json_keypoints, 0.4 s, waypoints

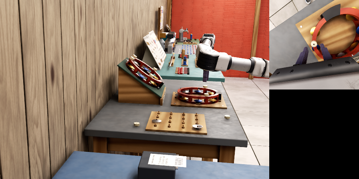R 550 -293 106, 0 -1 -100, 31 95 -1, 42. Base. Camera 798 1612 490, 8 -97 -23, -100 -9 1
{"arm": {"points": [549.0, -291.8, 225.5, 540.1, -322.8, 105.8, 559.1, -263.3, 105.3]}, "base": [0.0, 0.0, 0.000]}

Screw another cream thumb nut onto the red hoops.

{"arm": {"points": [549.5, -292.0, 225.4, 540.4, -323.1, 105.7, 559.5, -263.6, 105.1]}, "base": [4.7, 0.9, 0.000]}
